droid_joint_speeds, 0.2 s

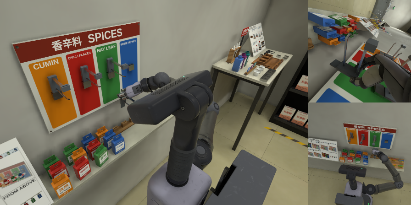R joints 104 75 114 119 -77 -55 -60, 482 -152 1049, 86 0 -51, 0 100 0, 23, tips 13 20 105, 20 56 105, 5 56 105, -9 35 47. Torso joints 583. Base. Camera -95 290 1522, 53 -61 -58, -73 -68 4

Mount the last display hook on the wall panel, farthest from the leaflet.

[0.45, -0.18, 0.16, -0.68, 0.38, -0.66, -0.30, 0.90, 0.000, 0.000, 0.000, 0.000, 0.000, 0.000, 0.000, 0.000, 0.000, 0.000, 0.000, 0.000, 0.000, 0.000, 0.000, 0.00]
